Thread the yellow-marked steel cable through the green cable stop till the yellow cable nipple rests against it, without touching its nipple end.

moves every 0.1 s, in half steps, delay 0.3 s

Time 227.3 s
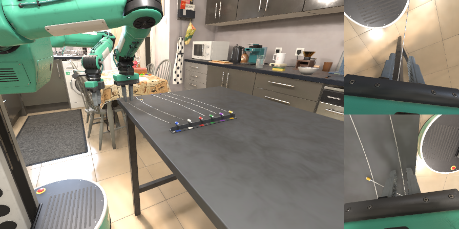C522 R450568457500600500421500438021e483478377 L405580475500600500508500600026e395498563

R498504498 L500510498
R498506498 L500508498
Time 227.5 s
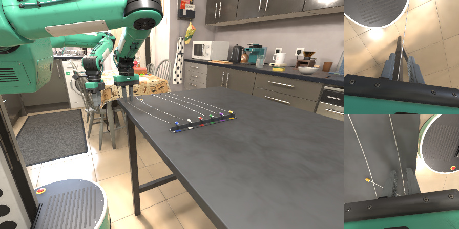C522 R450569457500600500421500438021e483479377 L405581475500600500508500600026e395498562

R500506498 L498508498
R500506498 L498508498
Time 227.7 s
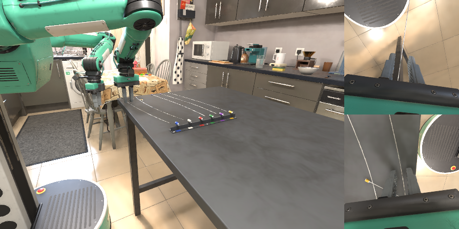C522 R450569457500600500421500438021e483479378 L405583475500600500508500600026e395499562

R498506498 L500508498
R498506498 L500506498
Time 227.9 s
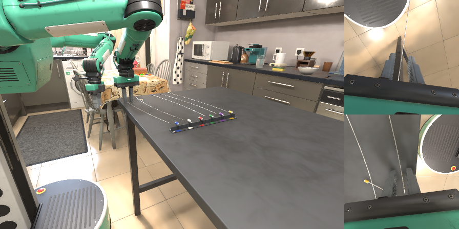C522 R450570457500600500421500438021e483480378 L405584475500600500508500600026e395500562

R498498498 L498496498
hold
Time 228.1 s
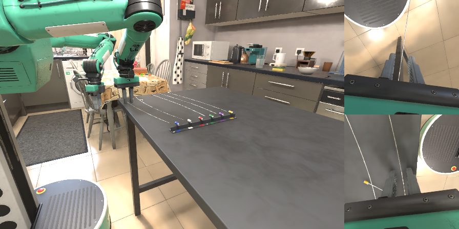C522 R450571457500600500421500438021e483480378 L405585475500600500508500600026e396500562

hold
hold
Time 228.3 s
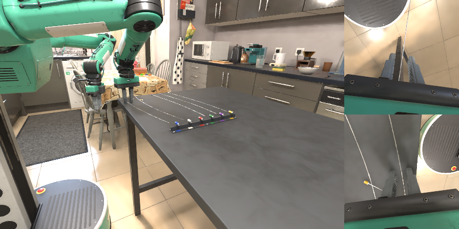C522 R450571457500600500421500438020e483480378 L405585475500600500508500600026e396501562

hold
hold
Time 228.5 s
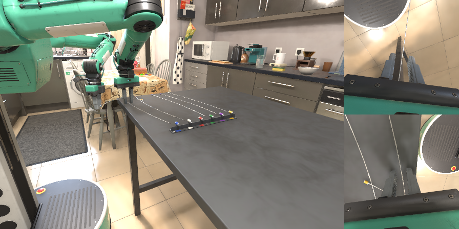C522 R450571457500600500421500438021e483480378 L405585475500600500508500600026e396500562

R500498500500500500496 L500504500500500500496
R500498500500500500480 L500508500498500500474
R498500498
hold
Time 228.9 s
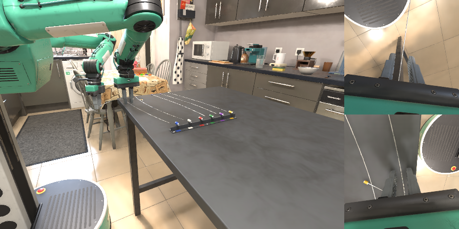C522 R450571457500600500421500438021e483480378 L405585475500600500508500600025e395501562

hold
R498496498
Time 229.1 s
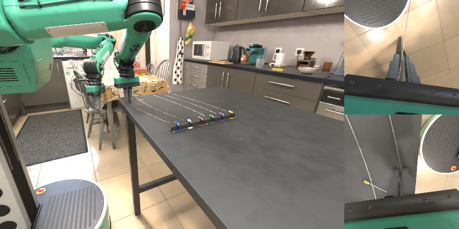C522 R450571457500600500421500438000e483480378 L405586475500600500508500600000e395501562

R498488498
R500478498
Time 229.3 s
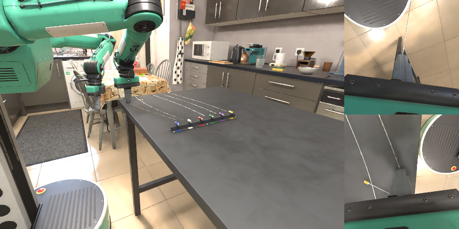C522 R450571457500600500421500438000e483480378 L405586475500600500508501600000e395501562

R501474494
R504476489
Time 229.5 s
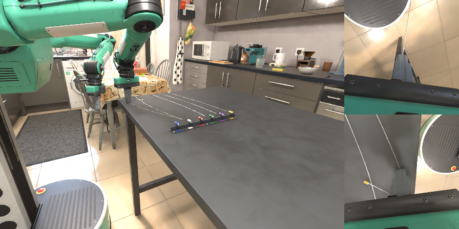C522 R450570457500600500421500438000e483479378 L405586475500600500508501600000e395501562

R507484483
R510492476
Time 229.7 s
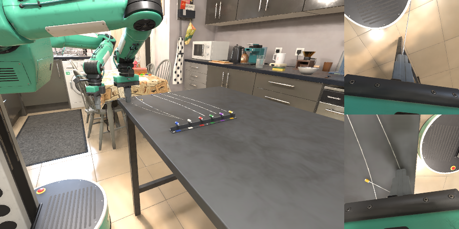C522 R450568457500600500421500438000e483478377 L405586475500600500508501600000e395501562

R510502474
R508510476
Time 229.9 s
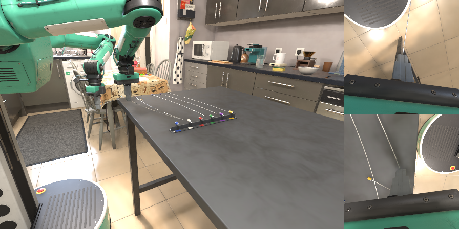C522 R451565456500600500421500438000e483477374 L405586475500600499508501600000e395501562

R505516485
R503518491
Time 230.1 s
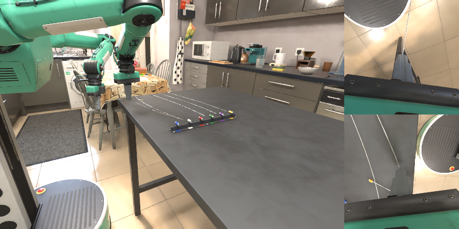C522 R452565453500600500421500438000e483477371 L405586475500600499508501600000e395501562

R499516496
R498512498500500500516
